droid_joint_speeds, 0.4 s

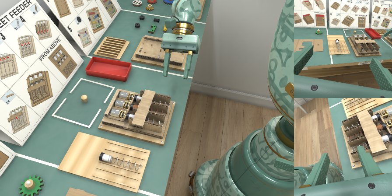R joints 20 82 -66 120 -82 11 -44, 322 -258 941, 40 64 -65, 75 -64 -16, 54. L joints -27 35 -1 132 94 -39 127, 333 163 1036, 61 -75 -24, -79 -61 -10, 110. Torso joints 442. Base. Camera 611 238 1459, -24 -62 -75, -94 35 2

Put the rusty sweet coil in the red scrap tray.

[0.62, -0.25, -0.23, 0.04, -1.36, 0.99, 0.84, 0.69, 0.00, 0.00, 0.00, 0.00, 0.00, 0.00, 0.00, 0.00, 0.000, 0.000, 0.000, 0.000]
